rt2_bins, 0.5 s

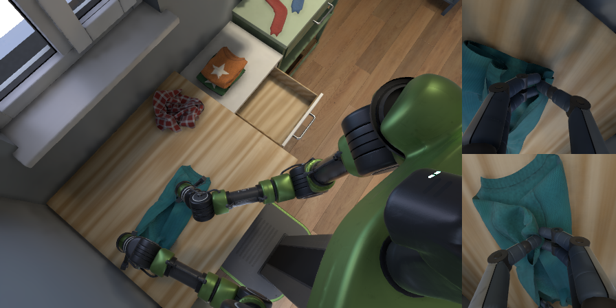R 421 61 797, 14 0 -99, -98 10 -14, 0, tips 0 -4 141, 12 8 145, -12 8 145. L 460 309 788, 13 1 -99, 93 35 12, 0, tips 0 5 141, 12 -6 144, -12 -7 144. Base. Camera 210 106 1918, 15 -24 -96, -79 -61 3

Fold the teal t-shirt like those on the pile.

0 127 128 128 127 132 128 255 128 126 129 128 130 129 128 130 129 126 128 127 128 131 128 255 128 130 130 128 127 129 128 127 128 128 128 128
